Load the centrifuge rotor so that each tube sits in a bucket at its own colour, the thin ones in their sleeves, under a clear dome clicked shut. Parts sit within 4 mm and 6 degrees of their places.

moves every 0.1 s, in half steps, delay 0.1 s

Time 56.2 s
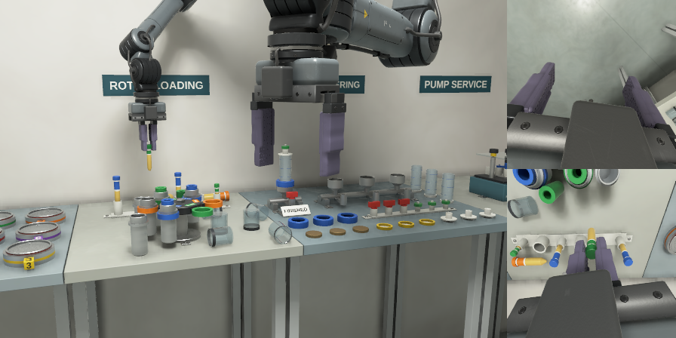C510 R427546574500600500411500454015e445433632 L512527395500600500428500569094e568480465

R546514428
R534522447
R520524471
R508516490
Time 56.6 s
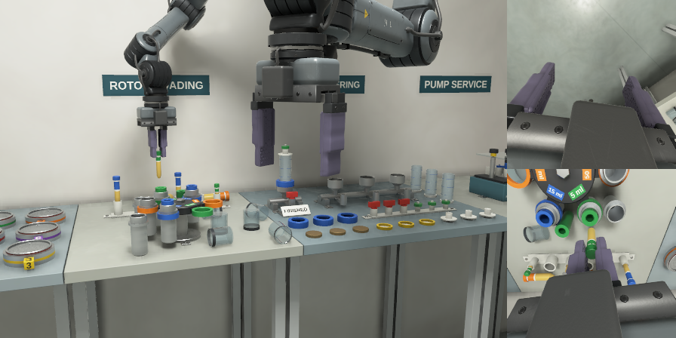C510 R436549561500600500411500454015e449446626 L513527394500600500428500569094e568480465

hold
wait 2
R500500500
hold
R500506500
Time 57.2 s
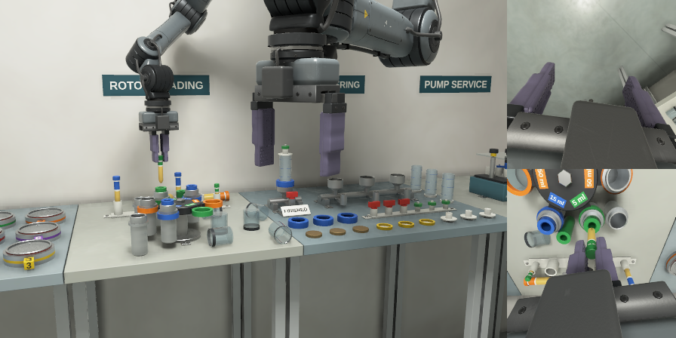C510 R436551560500600500411500454015e449447626 L512527395500600500428500569094e568480465

R498516499
R500524500498500499500
R500526500
R499532502
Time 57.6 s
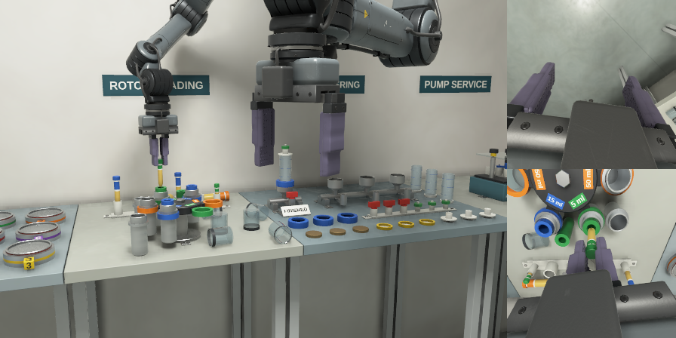C510 R436555560500600499411500454015e450449625 L512527395500600500428500569094e568480465

R500542500
R500546500
R500542500
R500530500500500500514
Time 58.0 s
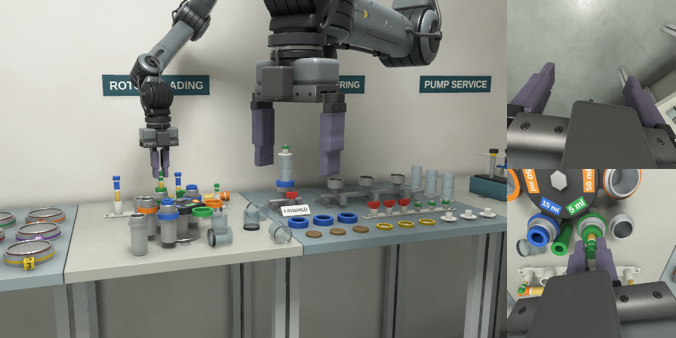C510 R436564560501600499411500454015e453454622 L512527395500600500428500569094e568480465

R500516500
hold
hold
hold
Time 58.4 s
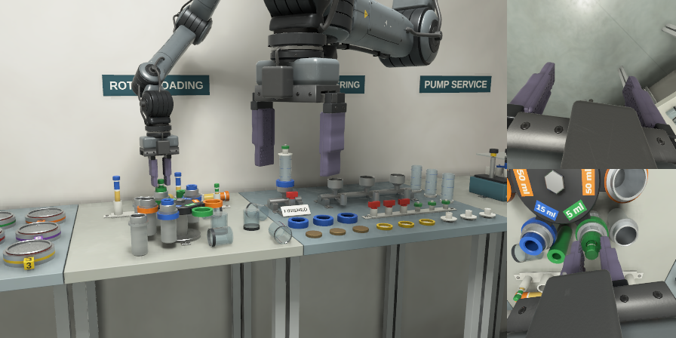C510 R436567560501600499411500454029e453455622 L512527395500600500428500569094e568480465

hold
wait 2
R500478500
R500456500500498500500
R499460504500486500500
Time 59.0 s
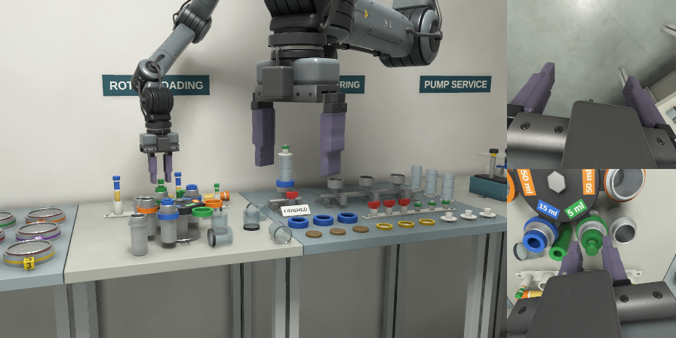C510 R436562560500600499411500454029e452452623 L512527395500600500428500569094e568480465

R501474509500474500510
R502484516500468500500
R502488522500464500500
R502492527500464500500
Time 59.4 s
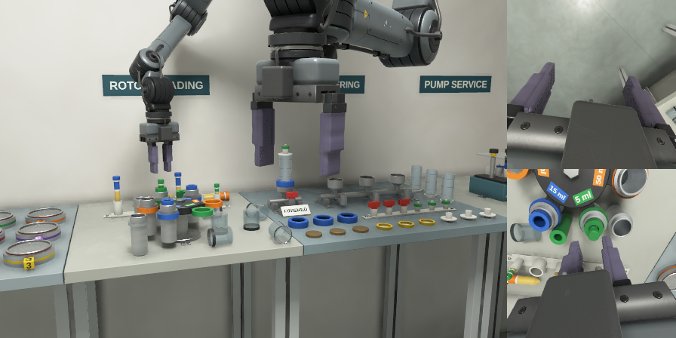C510 R437558563500600499425500434029e449446626 L512527395500600500428500569094e568480465

R502494527500464500500
R502498527500462500500
R502498527500464500500
R501498529500464500500
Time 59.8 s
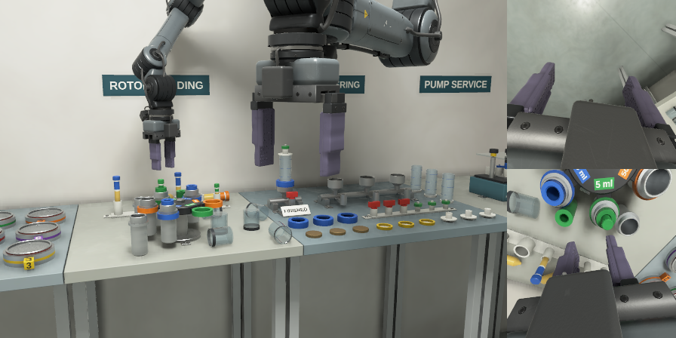C510 R437557569500600499446500416039e446440629 L512527395500600500428500569094e568480465

R501500529500464500500
R501502529500464500500
R502500527500462500500
R501500529502462501500
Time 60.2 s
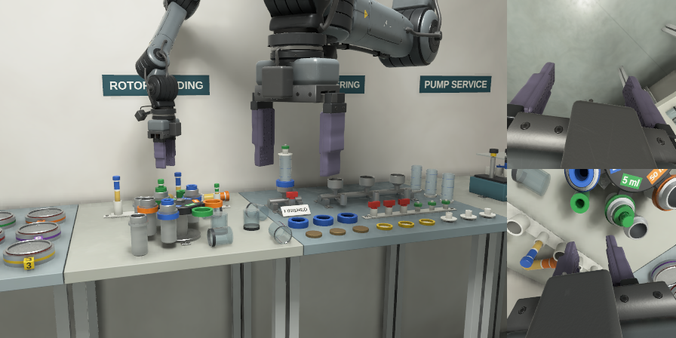C510 R437557576500600500473500404039e443434630 L512527395500600500428500569094e568480465

R501500529500464500500
R502500527500464500500
R502500527500464500500
R502500527500464500500
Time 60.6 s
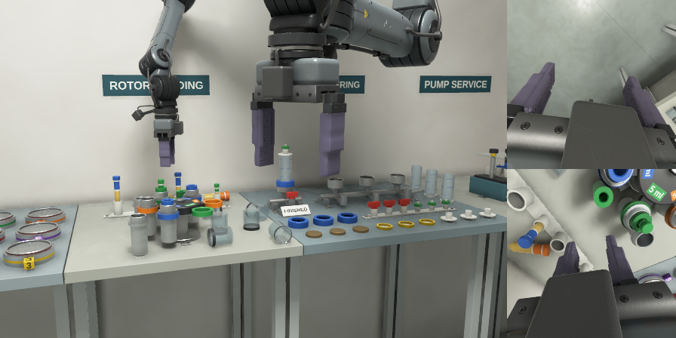C510 R438557582500600500501500400039e441429631 L512527395500600500428500569094e568480465

R501500529500464500500
R502500527500464500500
R501500530500468500500
R503500557500482500500
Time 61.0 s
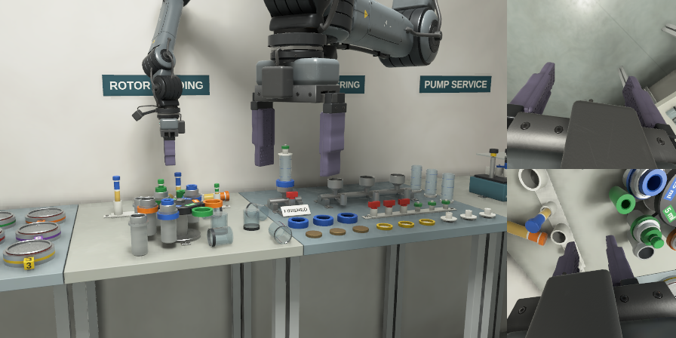C510 R438557588500600500528500404039e440424632 L512527394500600500428500569094e568480465

R506502587
R507512595
R505526584
R503538551
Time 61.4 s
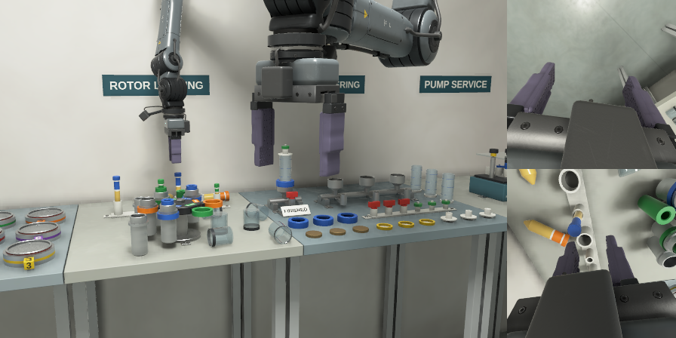C510 R440560608500600500530500405039e439418633 L512527395500600500428500569094e568480465

R501540518
R501524503
hold
hold
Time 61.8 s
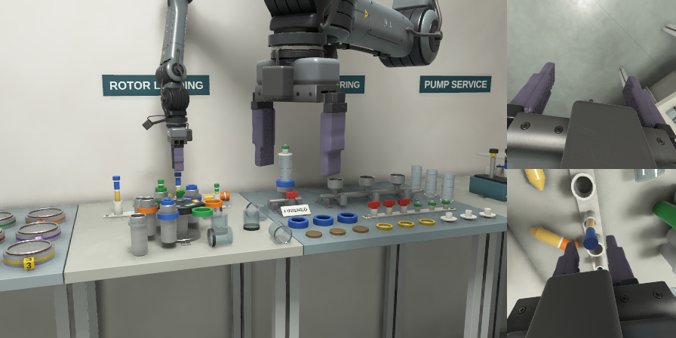C510 R440565610500600500530500405039e442423634 L512527395500600500428500569094e568480465

hold
R500512500
R500524500
R500526500
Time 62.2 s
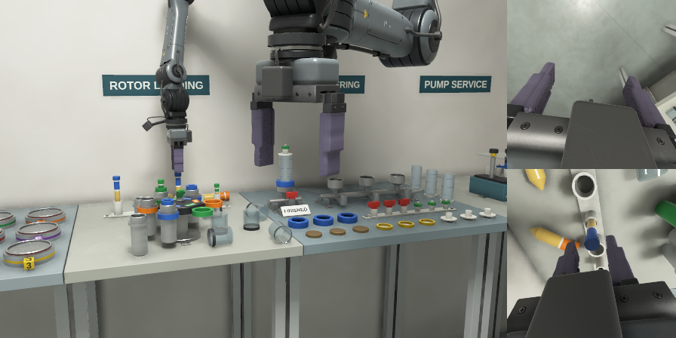C510 R440568610500600500530500405039e443426634 L512527395500600500428500569094e568480465

R500522500500500500477
R500516500
R500510500
hold
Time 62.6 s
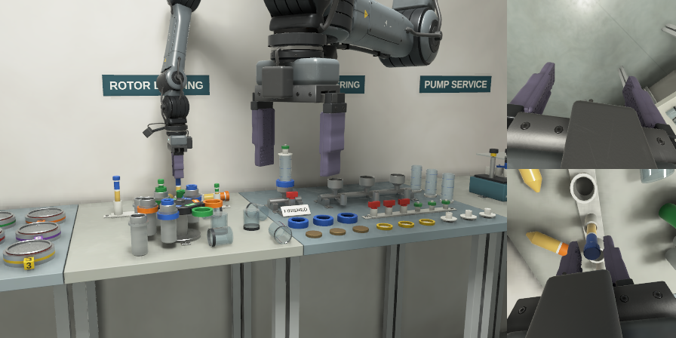C510 R440572610500600500530500405020e445430634 L512527395500600500428500569094e568480465

R500502500
hold
R500502500499500502495
hold
hold
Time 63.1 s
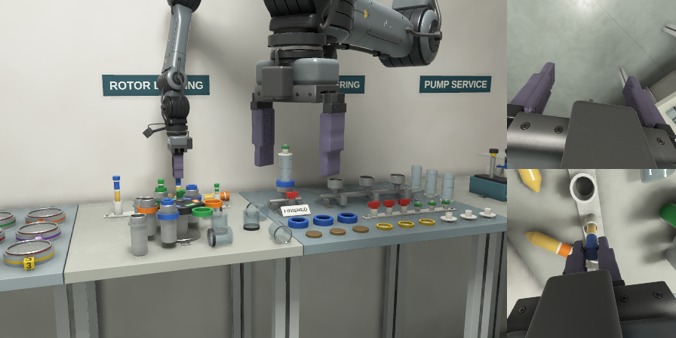C510 R440572610500600500530500405020e445430634 L512527395500600500428500569094e568480465

hold
R500480500
R500456500
R498428499500504500500
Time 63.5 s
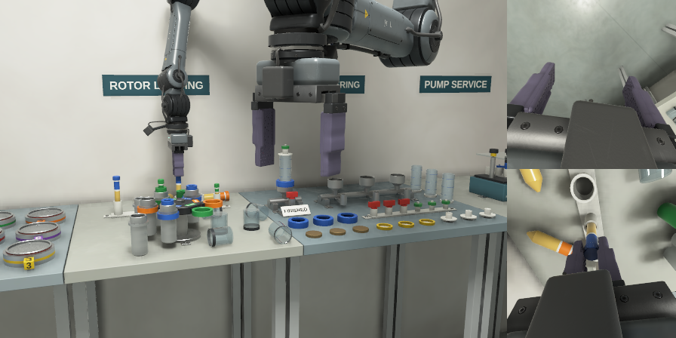C510 R440567610499600500530500405020e443425634 L513527395500600500428500569094e568480465

R501410496501508498500
R505404487501516498500
R510406474500522500500
R518416455500524500500
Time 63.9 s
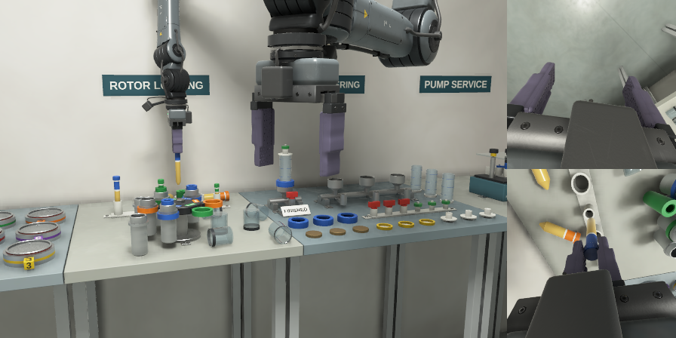C510 R441546607499600500519500402020e431404628 L512527395500600500428500569094e568480465

R525430437498524499500
R530452426498522499500
R529474428500520500500
R524490441500516500500
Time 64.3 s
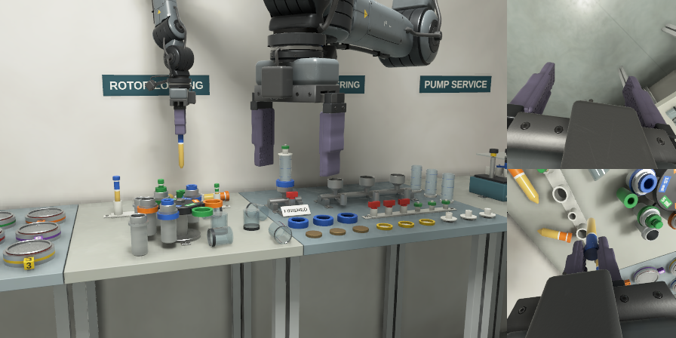C510 R447535592500600500502500400020e428398625 L512527395500600500428500569094e568480465

R519498454500512500500
R522500446501514498500
R527504433501516498500
R531508422500518500500
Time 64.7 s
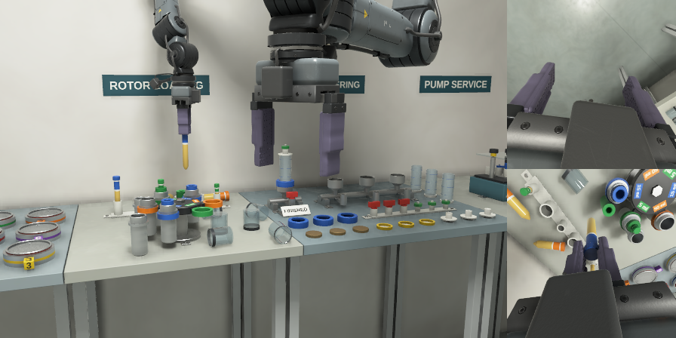C510 R452535579500600500491500400020e433409629 L512527395500600500428500569094e568480465

R531514422500520500500e551616518
R521522442500516500500e546600508
R513526468500510500500
R504516489
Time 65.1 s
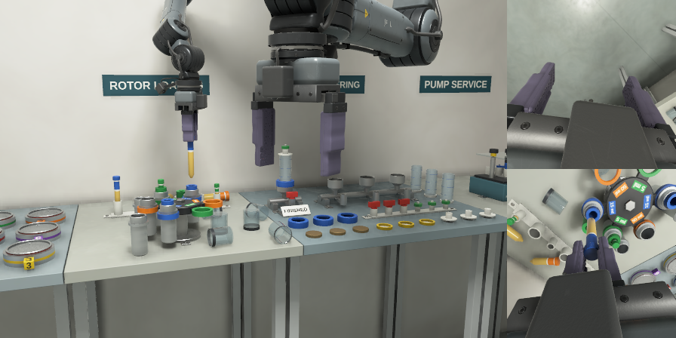C510 R457539567500600500479500402020e442430631 L513527394500600500428500569094e568480465

hold
hold
hold
hold
hold
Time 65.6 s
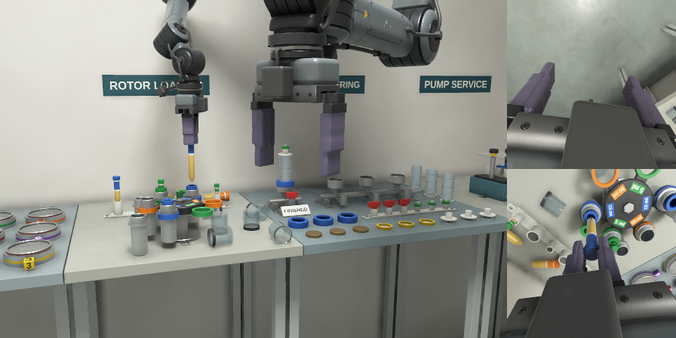C510 R457540566500600500479500402020e442431631 L512527395500600500428500569094e568480465

hold
R499500502
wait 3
R500512500501500503500
R499524502
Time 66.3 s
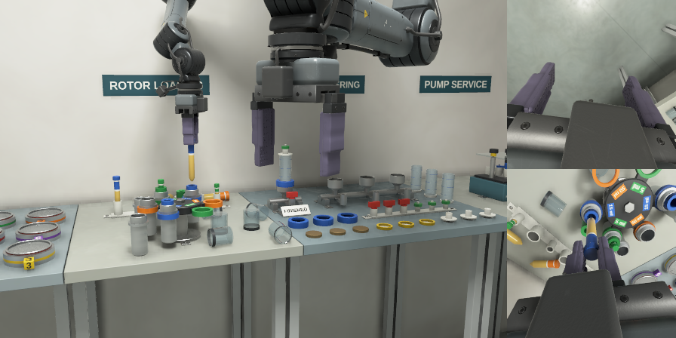C510 R457540567500600500479500402020e443431631 L512527395500600500428500569094e568480465

R500530500
R500534500499500502500
R500548500
R500560500
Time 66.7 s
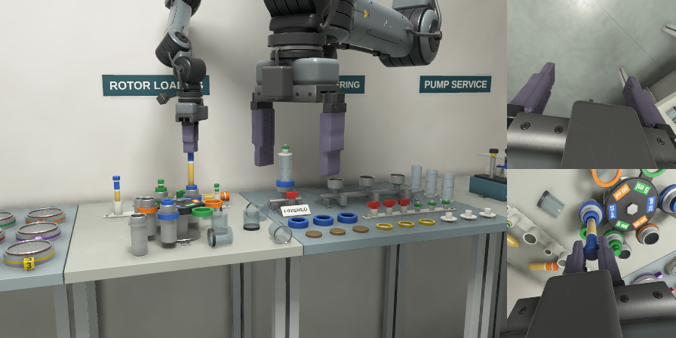C510 R457548567498600500479500402020e447437631 L512527395500600500428500569094e568480465

R500566500
R500564500
R500554500
R500542500500500500514
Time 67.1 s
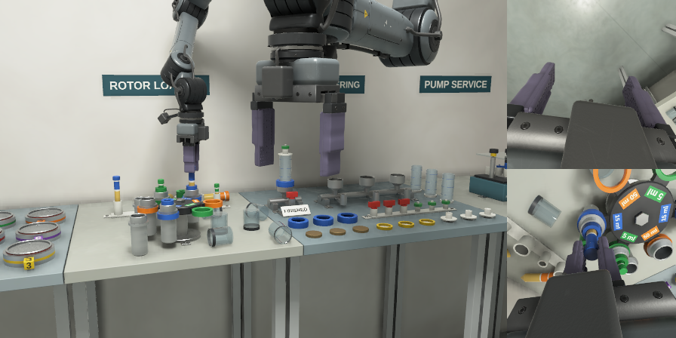C510 R457562567498600500478500402020e452446629 L512527395500600500428500569094e568480465

R500526500
R500512500
hold
hold
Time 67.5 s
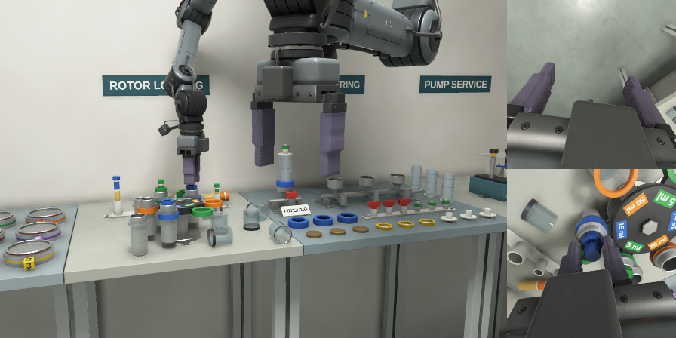C510 R457567567498600500478500402034e453448628 L512527395500600500428500569094e568480465

hold
hold
hold
hold
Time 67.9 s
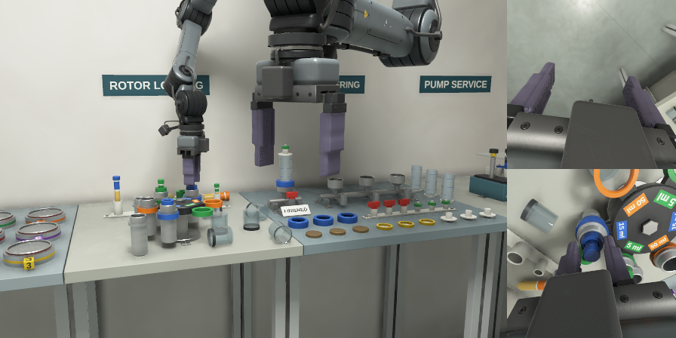C510 R457567567498600500478500402034e453448628 L512527395500600500428500569094e568480465

R500478500
R501456496499498502529
R511456478499492508500
R529466460500484515500
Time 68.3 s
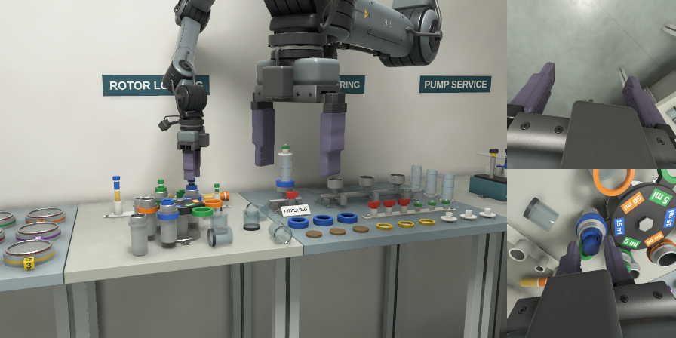C510 R457561566497600500480499402034e451445629 L512527395500600500428500569094e568480465

R543480442498478521500
R546490432497476525500
R540494443498480521500
R533496455498484516500
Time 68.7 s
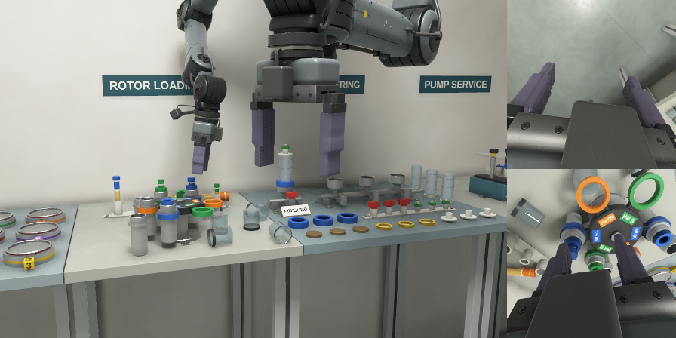C510 R466557553481598497496496400063e454452625 L513527395500600500428500569094e568480465

R530500458498486516500
R530506456498484516500
R533516451498482516500e496554419
R533526449499480519500e508562404
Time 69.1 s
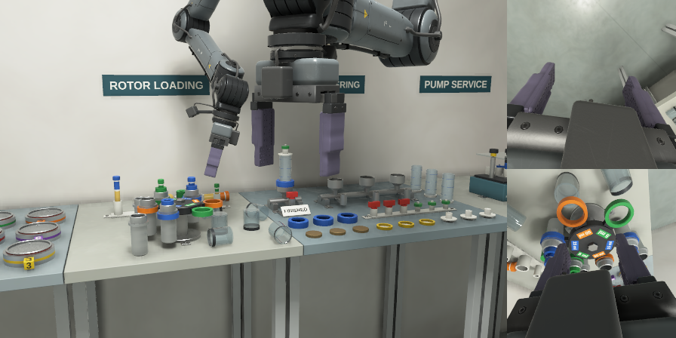C510 R473558543470595493509495401063e451461611 L512527394500600500428500569094e568480465

R536540454497478523500e515562392
R528558457496476526500e530558393
R520572465496476526500e545550415
R512578477497476525500
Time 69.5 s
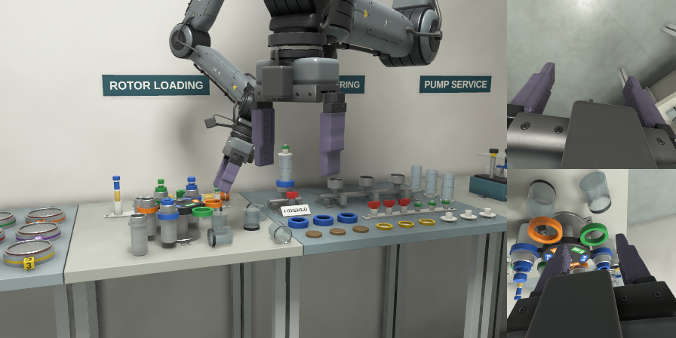C510 R480568533456588484527497404063e458474589 L512527394500600500428500569094e568480465

R504570489499480519500
R501554496500488511500
R500534500500494504500
R501514503
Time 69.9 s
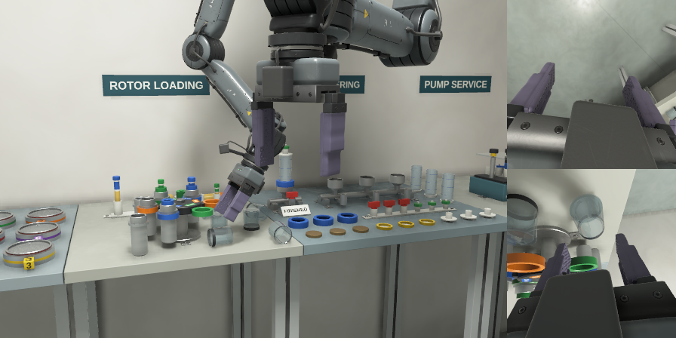C510 R480582530448582477540500408063e466479583 L512527395500600500428500569094e568480465

hold
hold
hold
R500526500500502500500
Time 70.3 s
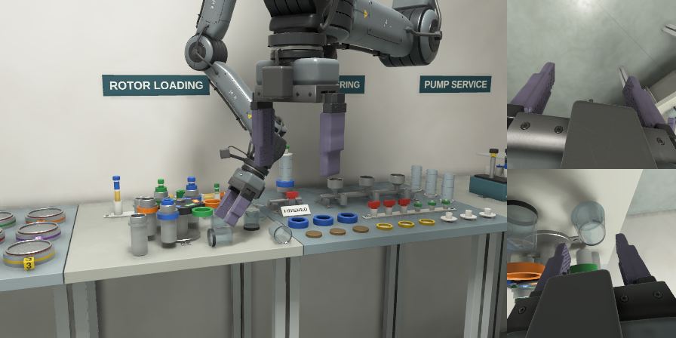C510 R481583530448582477540500408063e466479583 L512527395500600500428500569094e568480465

R501550498499504502500
R503554497500504500500
R503548499500502500471
R499532502
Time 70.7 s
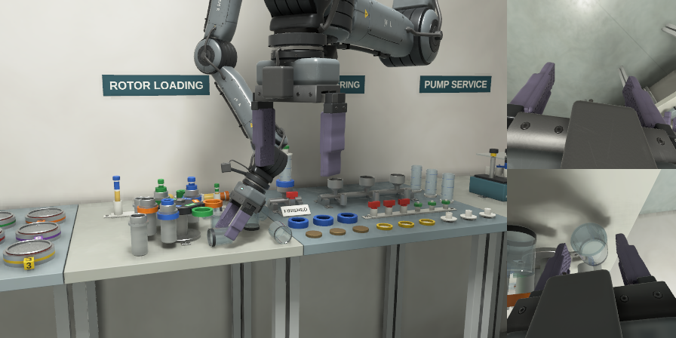C510 R481594530446582478538500407063e475482580 L512527394500600500428500569094e568480465

R502514501
R500504500501500498500
hold
hold
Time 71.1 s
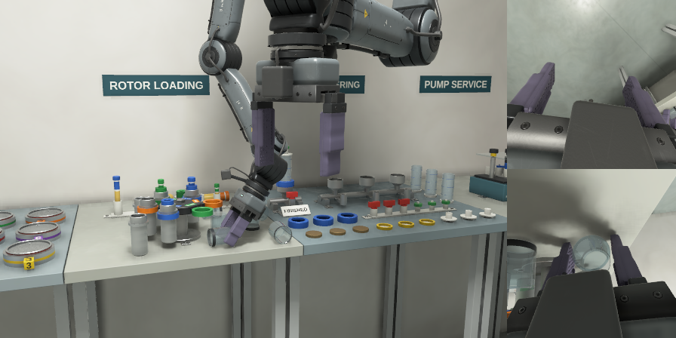C510 R481596530447582478538500407045e476482580 L512527395500600500428500569094e568480465

hold
R500500500
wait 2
R519486497
R535474494
R533468494498504495500
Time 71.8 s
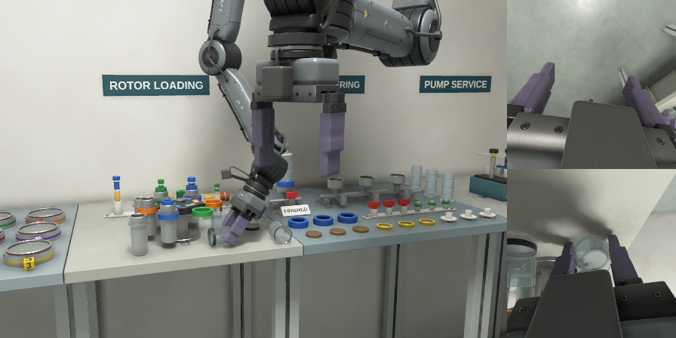C510 R483594530447582478538500407045e477482580 L512527395500600500428500569094e568480465

R519466497496506490500
R506462500494510487500
R504460501494514483500
R502454501492518477500
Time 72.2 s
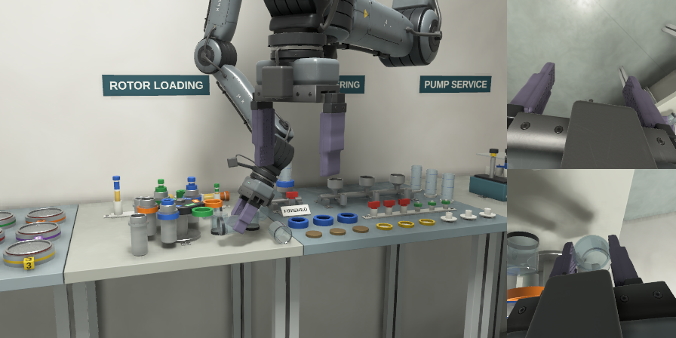C510 R487586529453586479532494405045e470479586 L512527395500600500428500569094e568480465

R499448502489520474500
R499446504490520472500
R498446506490518472500
R493446506490518472500
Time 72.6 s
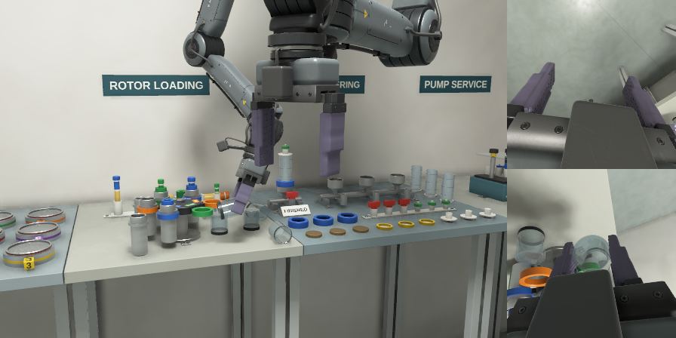C510 R487574530468592478515482403045e461472599 L512527395500600500428500569094e568480465

R488446508490520472500
R486446509490520472500
R482448512490520472500
R477454514490520472500
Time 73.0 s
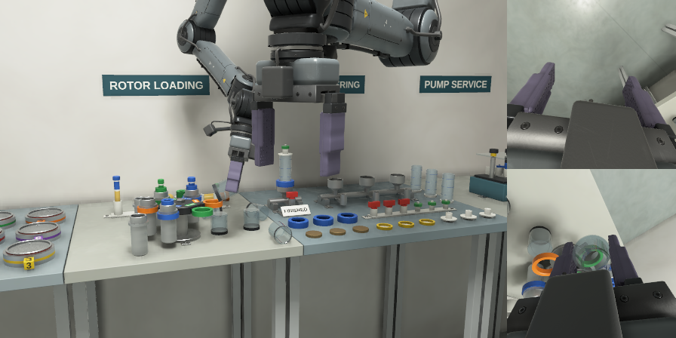C510 R485562532484595474495473404045e454461614 L512527395500600500428500569094e568480465

R474458517490520472500
R469462518490520472500
R466466521490518470500
R462472524490518470500
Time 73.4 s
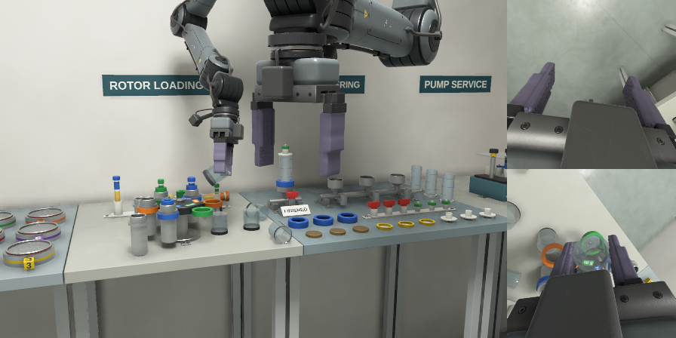C510 R478553535500595467474469409045e447448622 L512527395500600500428500569094e568480465

R457478526490520470500
R457484526490520472500
R456488523491520475500
R464492520492516477500
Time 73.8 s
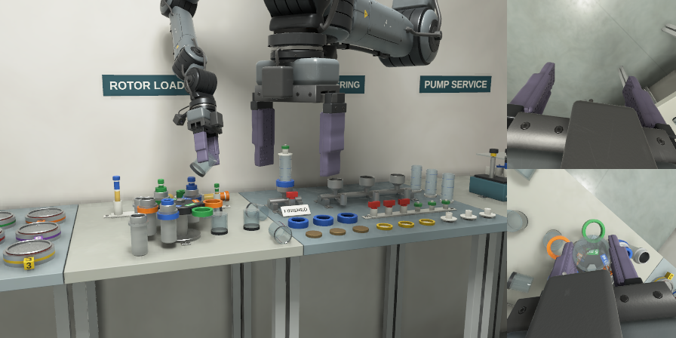C510 R469548541515590459454470417045e440435626 L512527395500600500428500569094e568480465

R469496518493514480500
R467500517492514482500
R464500520491514479500
R459498522490516477500
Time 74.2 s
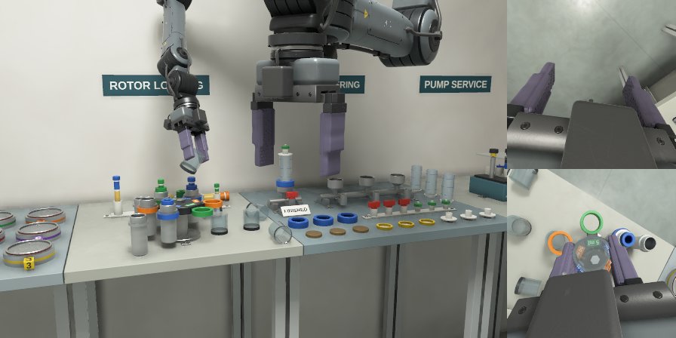C510 R461547545524584452440473424045e438430627 L512527395500600500428500569094e568480465

R454496524491520475500
R454498524491520473500
R453500526490520472500
R453500526490520472500
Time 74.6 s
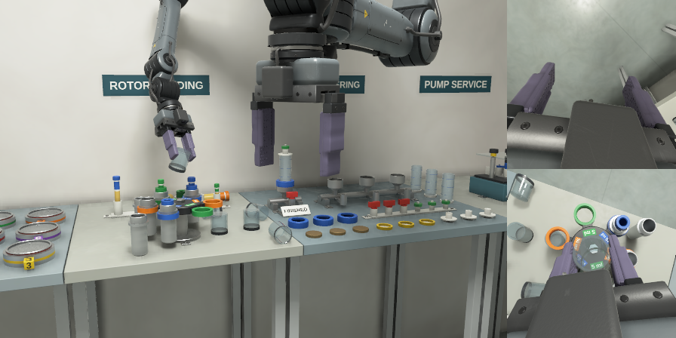C510 R451547551532575442425482436045e438428628 L512527395500600500428500569094e568480465

R452502524490520472500
R452506522489518474500
R460510520491516475500
R473514515494514483500
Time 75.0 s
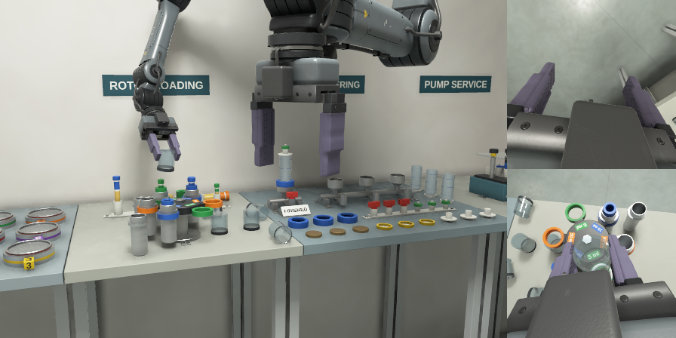C510 R441548557537562431414494449045e439433627 L512527395500600500428500569094e568480465

R484516507496510490500
R495512502
R500504500501500498500
R500500500
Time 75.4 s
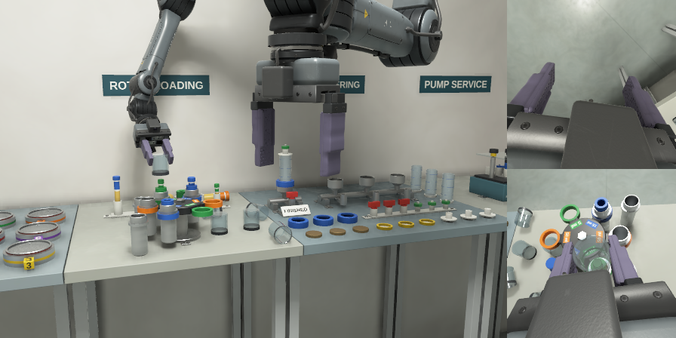C510 R438551558537557427411500454045e440437626 L513527395500600500428500569094e568480465

hold
R500502500
R500510500
R501520498
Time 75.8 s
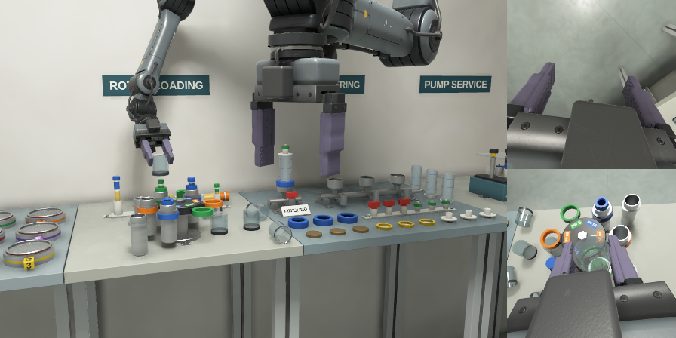C510 R438551558538558427411500454045e441437625 L512527395500600500428500569094e568480465

R501526498
R499526497
R498526499
R498526499
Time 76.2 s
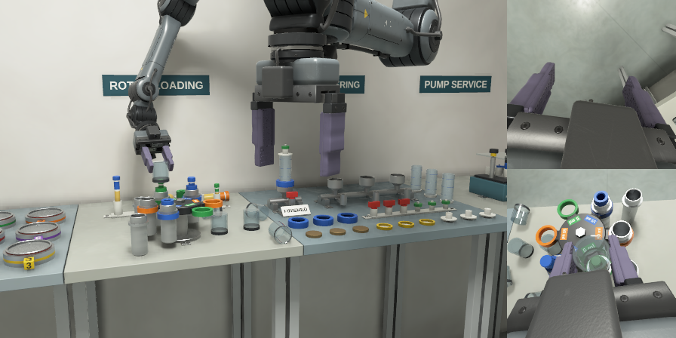C510 R438557558538557427411500454045e442443622 L512527395500600500428500569094e568480465

R500526500
R500526500
R500526500
R500526500
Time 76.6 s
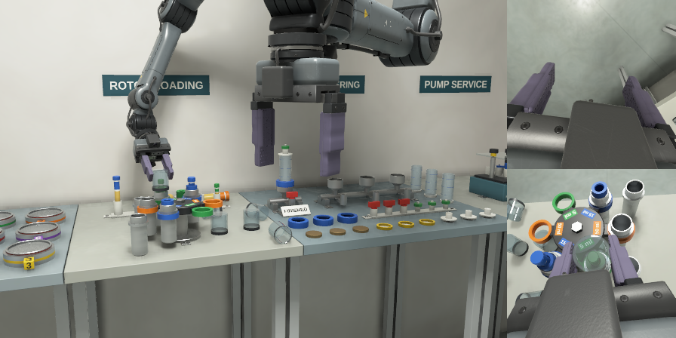C510 R438562558538557427411500454045e443448618 L512527395500600500428500569094e568480465

R500522500
R500516500502500501500
R500514500
R502516501
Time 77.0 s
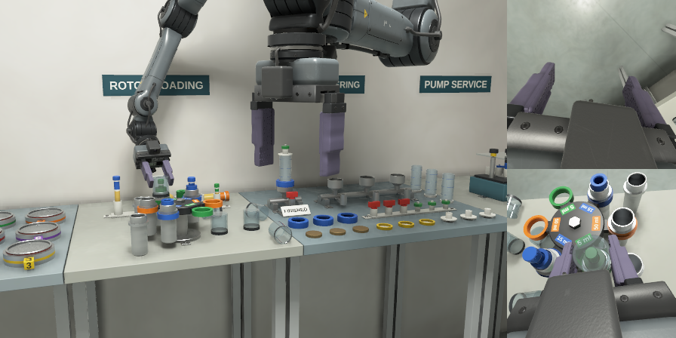C510 R437565558538557428411501454045e443450616 L512527395500600500428500569094e568480465

R501516503
hold
hold
R501508503501500503513
R501500503
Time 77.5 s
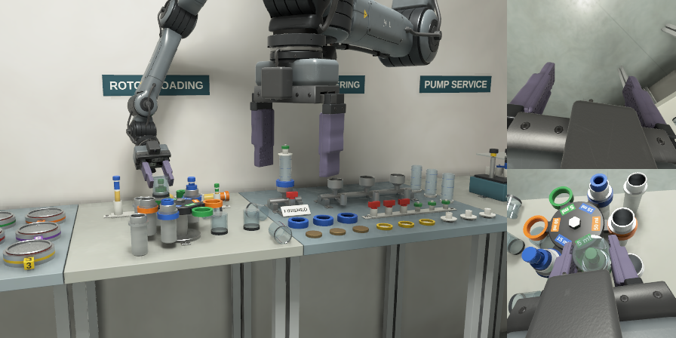C510 R438565557538557427411500454045e443451616 L512527395500600500428500569094e568480465

hold
R499498502
hold
hold
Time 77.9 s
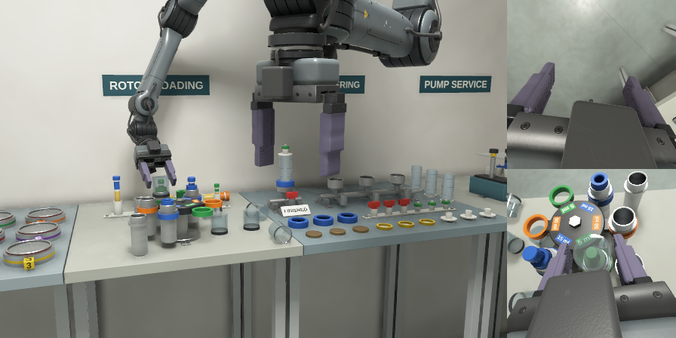C510 R438565558538557427411500454058e443450617 L512527395500600500428500569094e568480465

hold
hold
R500478500
R501456498502500501500
R498450495507500503500
